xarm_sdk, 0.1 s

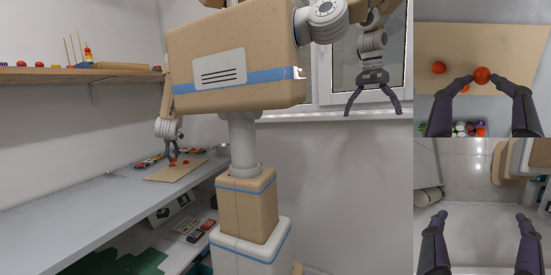R 247 -383 262, 0 0 -100, 0 100 0, 126, tips 0 -74 146, 0 74 147. L 95 477 73, 0 0 -100, -98 -19 0, 31, tips 0 23 146, 0 -24 147. Base. Camera -714 -370 381, 79 59 -18, 58 -81 -12
right.set_servo_cartesian([247.1, -383.5, 261.8, 179.9, -0.1, 179.9])
right.set_gripper_position(850)
right.move_thumb(0.0, -74.4, 146.1)
right.move_index(0.0, 73.6, 146.7)
left.set_servo_cartesian([94.9, 477.1, 73.3, 179.9, 0.3, -78.8])
left.set_gripper_position(208)
left.move_thumb(0.0, 22.9, 146.3)
left.move_index(0.0, -24.5, 147.0)
base.move(0.0, 0.0, 0.0)

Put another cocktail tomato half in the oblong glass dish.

right.set_servo_cartesian([248.0, -382.9, 261.9, 179.9, -0.1, 179.9])
left.set_servo_cartesian([104.8, 538.5, 77.8, 179.7, 0.1, -78.1])
left.set_gripper_position(107)
left.move_thumb(0.0, 19.3, 145.4)
left.move_index(0.0, -19.6, 145.8)
